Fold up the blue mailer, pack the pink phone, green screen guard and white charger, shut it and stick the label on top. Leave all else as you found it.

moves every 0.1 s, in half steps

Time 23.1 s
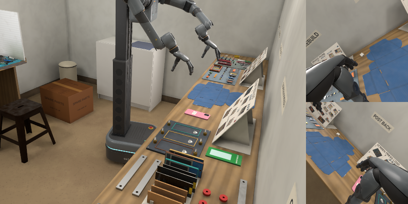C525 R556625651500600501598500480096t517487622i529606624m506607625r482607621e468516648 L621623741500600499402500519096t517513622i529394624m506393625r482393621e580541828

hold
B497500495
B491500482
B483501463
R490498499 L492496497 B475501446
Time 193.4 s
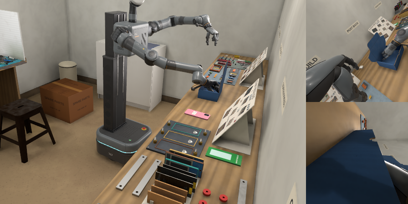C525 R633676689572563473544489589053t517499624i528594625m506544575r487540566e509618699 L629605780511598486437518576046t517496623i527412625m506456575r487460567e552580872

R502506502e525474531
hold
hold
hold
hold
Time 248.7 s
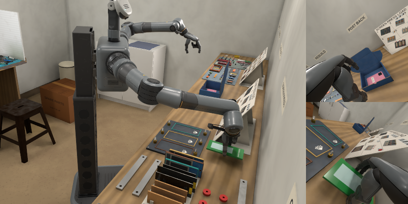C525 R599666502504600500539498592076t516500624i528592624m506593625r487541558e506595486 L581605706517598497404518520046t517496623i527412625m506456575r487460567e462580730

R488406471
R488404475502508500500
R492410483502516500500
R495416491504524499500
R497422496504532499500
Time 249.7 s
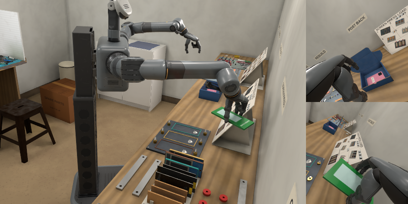C525 R596619497507600504577492564075t516500624i528592625m506593625r487542558e489572482 L581605706517598497404518520046t517496623i527412625m506456575r487460567e462580730

R500422500504536497500
R500424502506536499500
R500430502506532499500
R500456502502520498500
R500484500
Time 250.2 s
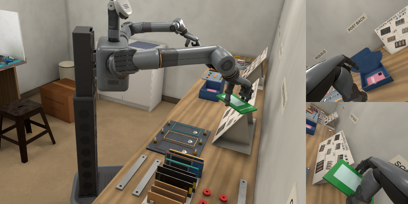C525 R597603497510599504590489542075t516500624i528592625m506593625r487542558e482565483 L580605706517598496404518520046t517496623i527412625m506456575r487460567e462580730

hold
hold
hold
hold
R498500502
hold
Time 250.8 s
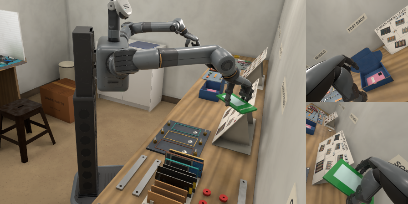C525 R597603497510599504590489542075t516500624i528592625m506593625r487542558e482565483 L580605706517598497404518520046t517496623i527412625m506456575r487460567e462580730

hold
hold
B500500502
B500500508
B499500518
R500500502500502502500 B498500528
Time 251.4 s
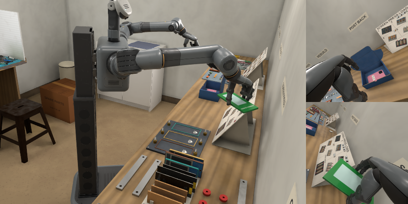C525 R600603502510599505589489544075t516500624i528592625m506593625r487542558e484565484 L577605710517598497403517517046t517496623i527412625m506456575r487460567e459580730

L497500505 B497500537
R499498504500500500500 L497500505 B497500544
R499498504 B497500551
B497500557
R502500502 B496500564
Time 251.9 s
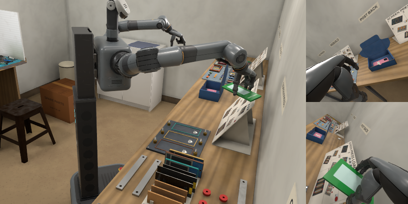C525 R614603533508599506579490560075t516500624i528592625m506593625r487542558e503565493 L553605733518598500402518499046t517496623i527412625m506456575r487460567e435579731

L498500502 B496500569
B495500574
B495500578
R498498500 B495500581
B495500583
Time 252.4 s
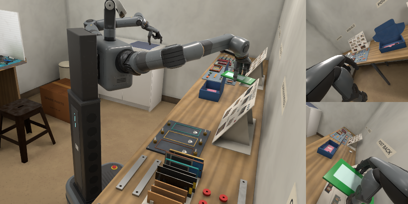C525 R623603584506599508559490580075t516500624i528592625m506593625r487542558e528565513 L508605759517598505406518471046t517496623i527412625m506456575r487460567e397579724

B495500583
L498500500 B495500583
B495500581
B495500579
B495500576
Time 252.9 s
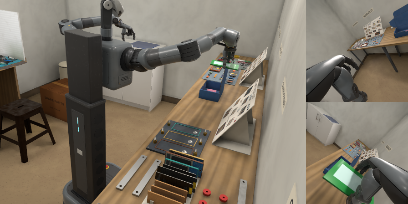C525 R617603639503599510533490594075t516500624i528592625m506593625r487542558e548565543 L455605771515598510419518444046t517496623i527412625m506456575r487460567e359579704

B495500571
Rt502508500 B495500566
L502500498 B496500559
B497500553
R502500498 B497500545
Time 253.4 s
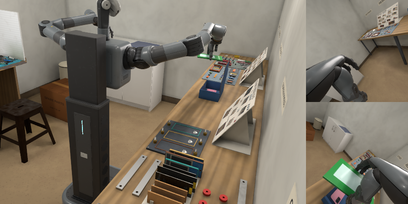C525 R602603677501599510510490599075t517500623i528592625m506593625r487542558e557565569 L414605768512598513434518427046t517496623i527412625m506456575r487460567e335579680

L502500500 B497500537
L502498500 B498500528
R501500496 B499500519
L504500499 B499500510
R502500498 L504500501 B501500503
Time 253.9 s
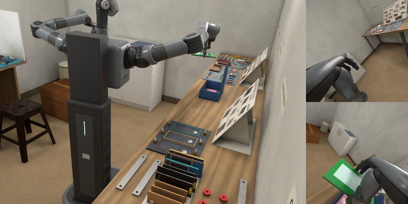C525 R595603689500599510503490599075t517500623i528592625m506593625r487542558e558565580 L400605766511598514440518422046t517496623i527412625m506456575r487460567e327579670

B506500499
B512500497
Rt500508501 B519500495
B526500493
B533500491
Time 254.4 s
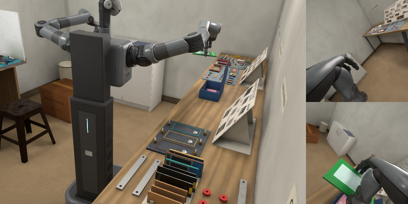C525 R598603695500599511503489599075t516500623i528592625m506593625r487542558e560565586 L404605773511598514439518422046t517496623i527412625m506456575r487460567e330580678

R503502504 B539499490
B545499490
B550499491
B555499492
L500502502 B560499490
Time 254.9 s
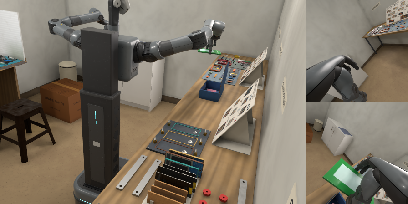C525 R611603715501599510507489599075t516500623i528592625m506593625r487542558e568565606 L420605801511598514436518425046t517496623i527412625m506456575r487460567e341580706

B564499489
B566499489
B569499488
B571499487
B572499487
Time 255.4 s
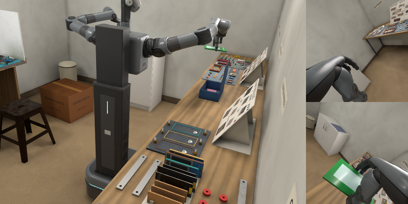C525 R629603742501599510512490599075t516500623i528592625m506593625r487542558e580565634 L442605837512598513433518428046t517496623i527412625m506456575r487460567e358580745

B573499487
B573499487
B571499487
B570499488
B568499488
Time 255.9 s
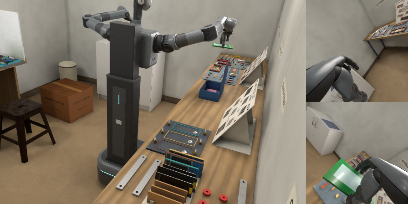C525 R647603767502599510516490598075t516500623i528592625m506593625r487542558e595565664 L465605870513598512430518431046t517496623i527412625m506456575r487460567e379580785

B566499489
B562499489
B558499490
B553500491
B548500492
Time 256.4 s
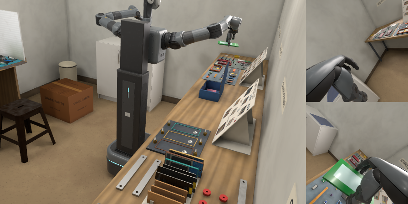C525 R666604791502599510521490597075t516500623i528592625m506593625r487542558e608565688 L488605902513598512427517434046t517496623i527412625m506456575r487460567e397580819

B543500492
B537500492
B531500494
B524500495
B518500496
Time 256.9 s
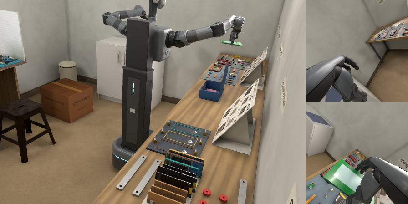C525 R676604802502599510523490597075t516500623i528592625m506593625r487542558e616565702 L501605918513598511425517436046t517496623i527412625m506456575r487460567e409580838

B510500498
hold
B500500496
B500500490
B500500483
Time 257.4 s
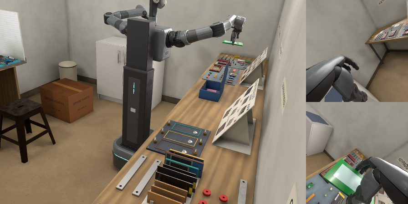C525 R677603801503599510524490596075t516500623i528592625m506593625r487542558e617565703 L503605918514598511424518437046t517496623i527412625m506456575r487460567e411580841

B500500476
R502502500 L504500501 B500500470
R501500496 B500500464
B500500458
L500500498 B500500453
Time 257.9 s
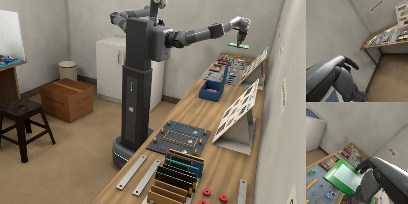C525 R683603779504599510535490593075t516500623i528592625m506593625r487542558e611565689 L525605917515598510417518446046t517496623i527412625m506456575r487460567e424580851

L502500498 B500500448
B500500443
R500500498 B500500438
B500500433
B500500430
